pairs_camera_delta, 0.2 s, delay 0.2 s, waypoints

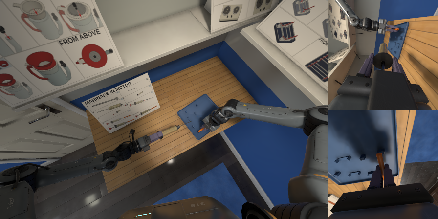R 279 131 829, -18 46 87, 55 78 -30, 10. L -27 150 680, 88 -34 32, -16 43 89, 52. Base. Head -9 69. Camera 873, 0 -36 -93

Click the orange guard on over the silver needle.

R: position x=-30 y=-68 z=-38 rotation rx=-2.1 ry=-2.2 rz=+4.0 grip=-10 | L: position x=+0 y=+0 z=+0 rotation rx=+0.3 ry=-0.3 rz=+0.0 grip=-9 | base forward=+0 left=+0 turn_left=+0.0 | head pan=+0.1 tilt=+0.0
